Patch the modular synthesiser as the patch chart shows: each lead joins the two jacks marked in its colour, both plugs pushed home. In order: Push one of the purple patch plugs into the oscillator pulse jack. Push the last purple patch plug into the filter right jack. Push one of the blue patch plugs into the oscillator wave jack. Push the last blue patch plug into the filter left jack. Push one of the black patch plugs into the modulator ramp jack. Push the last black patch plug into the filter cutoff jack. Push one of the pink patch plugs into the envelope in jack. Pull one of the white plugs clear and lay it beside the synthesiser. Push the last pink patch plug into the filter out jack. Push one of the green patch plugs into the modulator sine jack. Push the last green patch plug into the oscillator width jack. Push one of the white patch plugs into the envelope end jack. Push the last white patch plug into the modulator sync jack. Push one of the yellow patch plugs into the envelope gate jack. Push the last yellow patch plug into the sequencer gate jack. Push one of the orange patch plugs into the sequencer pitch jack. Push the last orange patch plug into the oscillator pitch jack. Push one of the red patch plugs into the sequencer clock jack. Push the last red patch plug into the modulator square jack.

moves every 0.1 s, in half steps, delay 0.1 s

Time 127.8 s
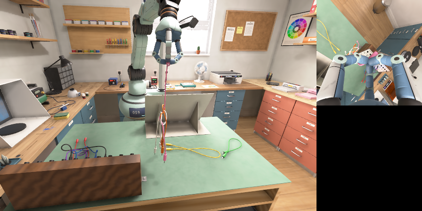C522 R510515373498589455412478459002t500490633i506503629m492506633e477473480

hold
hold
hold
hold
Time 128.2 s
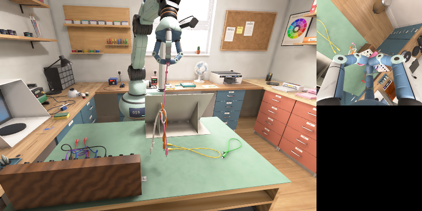C522 R510515373498589455412478459002t500490633i506503629m492506633e477473480

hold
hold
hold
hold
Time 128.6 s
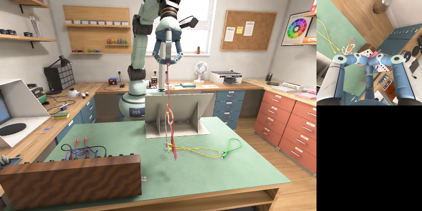C522 R510515373498589455412478459002t500490633i506503629m492506633e477473480

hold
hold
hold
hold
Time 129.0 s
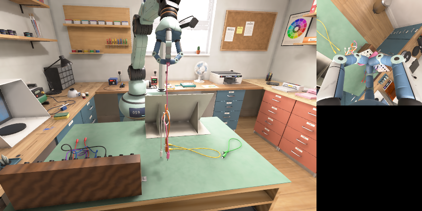C522 R510515373498589455412478459002t500490633i506503629m492506633e477473480

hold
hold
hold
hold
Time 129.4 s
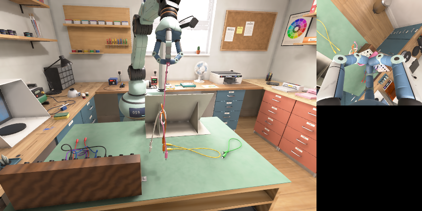C522 R510515373498589455412478459002t500490633i506503629m492506633e477473480

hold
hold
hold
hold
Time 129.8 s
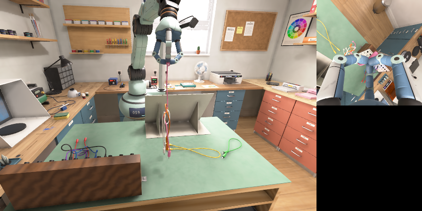C522 R510515373498589455412478459002t500490633i506503629m492506633e477473480

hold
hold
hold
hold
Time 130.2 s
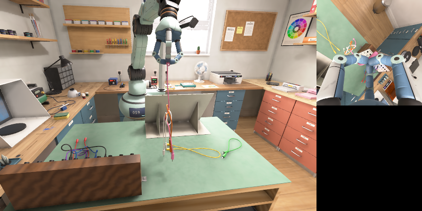C522 R510515373498589455412478459002t500490633i506503629m492506633e477473480

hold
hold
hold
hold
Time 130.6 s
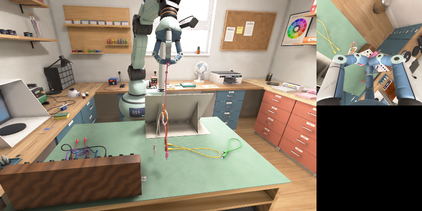C522 R510515373498589455412478459002t500490633i506503629m492506633e477473480

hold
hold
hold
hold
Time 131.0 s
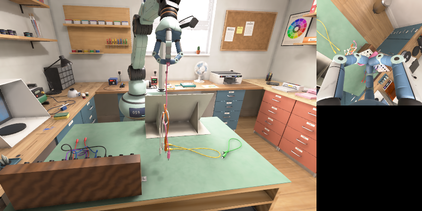C522 R510515373498589455412478459002t500490633i506503629m492506633e477473480

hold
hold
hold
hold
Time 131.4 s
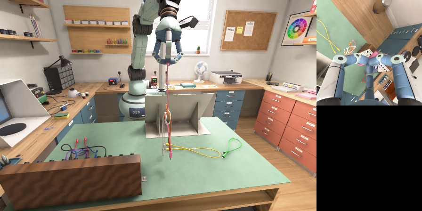C522 R510515373498589455412478459002t500490633i506503629m492506633e477473480

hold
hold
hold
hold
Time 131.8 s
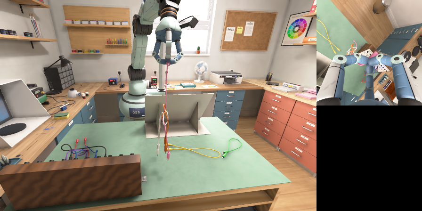C522 R510515373498589455412478459002t500490633i506503629m492506633e477473480

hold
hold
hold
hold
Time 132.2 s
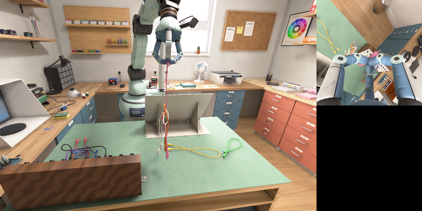C522 R510515373498589455412478459002t500490633i506503629m492506633e477473480

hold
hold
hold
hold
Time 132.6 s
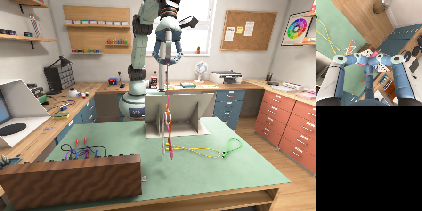C522 R510515373498589455412478459002t500490633i506503629m492506633e477473480

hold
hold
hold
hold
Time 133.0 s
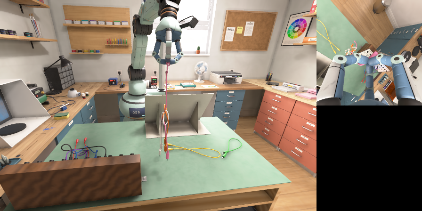C522 R510515373498589455412478459002t500490633i506503629m492506633e477473480

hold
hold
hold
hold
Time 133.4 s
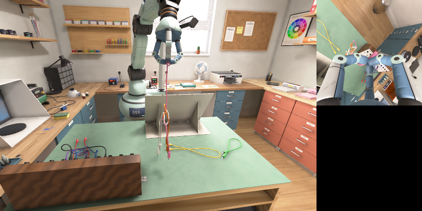C522 R510515373498589455412478459002t500490633i506503629m492506633e477473480

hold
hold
R500548500
R500578500
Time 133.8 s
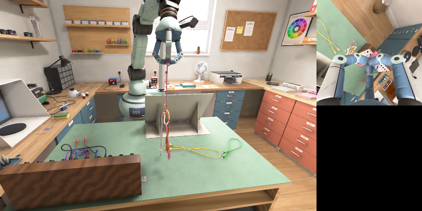C522 R510516373498589455412478459002t500490633i506503629m492506633e477473480

R500504500
R500402500
R500358500
R500430500
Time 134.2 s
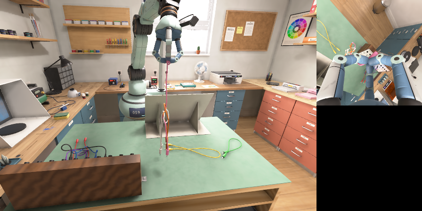C522 R510510373498589455412477459002t500490633i506503629m492506633e478473480

R500552500
R498630501
R498610504
R499500503
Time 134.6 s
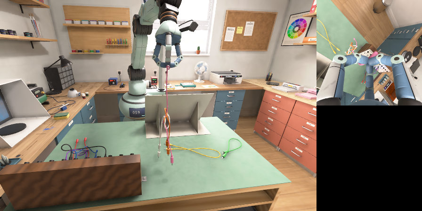C522 R510521373498589455412477459002t500490633i506503629m492506633e477473480

R502396499
R502364499
R500452500
R500574500
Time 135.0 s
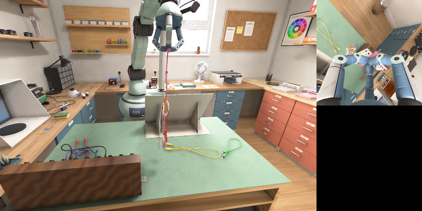C522 R510503373499589454412478459002t500490633i506503629m492506633e479475477

R498638501
R499590503
R499472503
R500384500
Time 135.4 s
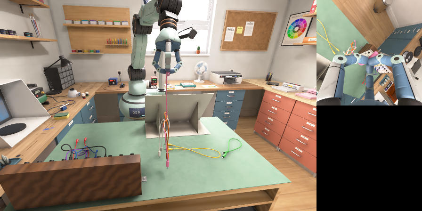C522 R510522373498589455412477459002t500490633i506503629m492506633e477473481

R500374500
R500474500
R500572500
R498574501
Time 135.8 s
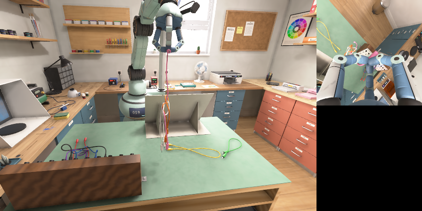C522 R510508373498589455412478459002t500490633i506503629m492506633e479475477

R499528503
hold
hold
hold
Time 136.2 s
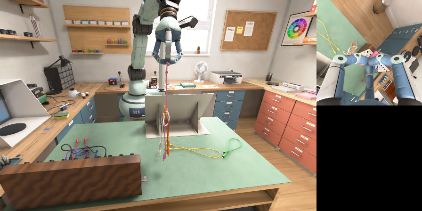C522 R510515373498589455412477459002t500490633i506503629m492506633e477473480

hold
hold
hold
hold
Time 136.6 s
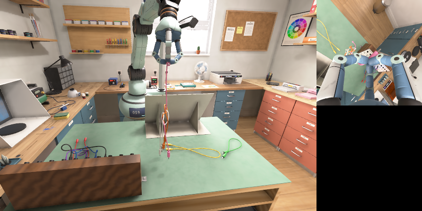C522 R510515373498589455412478459002t500490633i506503629m492506633e477473480

hold
hold
hold
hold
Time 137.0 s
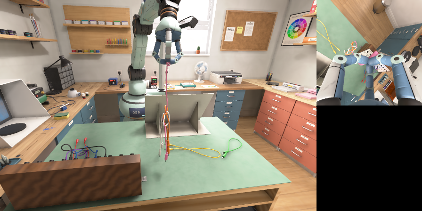C522 R510515373498589455412478459002t500490633i506503629m492506633e477473480

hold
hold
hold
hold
